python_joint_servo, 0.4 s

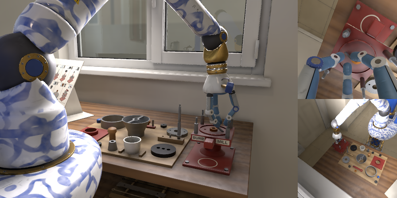R joints 18 41 -16 91 4 46 -121, 504 -288 114, -1 -14 -99, 2 99 -14, 14, tips 0 -15 147, 13 8 147, -13 8 147. Torso joints 530. Camera -244 -387 352, 89 41 -23, 42 -91 0
arm.servo_j([0.322, 0.710, -0.275, 1.588, 0.069, 0.799, -2.119])
arm.gripper.move(0.014)
arm.move_thumb(0.000, -0.015, 0.147)
arm.move_index(0.013, 0.008, 0.147)
arm.move_middle(-0.013, 0.008, 0.147)
torso.move(0.530)

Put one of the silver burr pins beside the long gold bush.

arm.servo_j([-0.080, 0.745, -0.567, 1.786, -0.152, 0.535, -1.785])
arm.gripper.move(0.004)
arm.move_thumb(0.000, -0.012, 0.145)
arm.move_index(0.011, 0.006, 0.145)
arm.move_middle(-0.010, 0.006, 0.145)
